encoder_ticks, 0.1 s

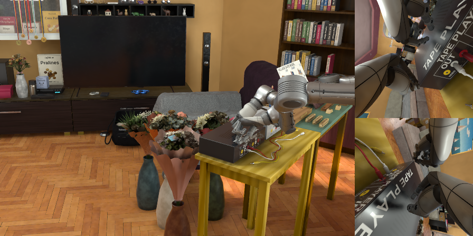R joints 73 19 -72 69 66 -35 -37, 797 116 111, 57 3 -82, -6 100 0, 7, tips 16 34 134, 17 67 135, 7 47 81, -11 43 71. L joints 84 48 -112 106 24 -83 92, 716 243 114, 21 57 -80, -97 4 -23, 0, tips 17 -43 135, 18 -57 136, 6 -47 80, -11 -43 71. Torso joints 706. Base. Camera 10 1738 795, 54 -77 -33, -82 -58 1
2877,2264,1228,2833,2800,1646,1623,7,16,34,134,17,67,135,7,47,81,-11,43,71,3000,2589,775,3256,2326,1098,3091,0,17,-43,135,18,-57,136,6,-47,80,-11,-43,71,706,0,0,2048

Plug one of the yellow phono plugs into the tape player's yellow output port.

2877,2264,1228,2834,2800,1646,1624,6,16,34,134,17,67,135,7,47,80,-11,43,71,2989,2580,773,3234,2315,1103,3094,0,18,-49,133,19,-50,134,7,-47,77,-11,-44,69,706,0,0,2048
